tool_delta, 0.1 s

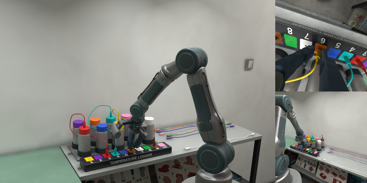R -15 626 1407, -14 95 27, -88 0 -47, 21. Base. Camera 691, 1 22 98, 100 -3 0

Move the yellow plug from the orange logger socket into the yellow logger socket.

R500499500500500500479 B500500500
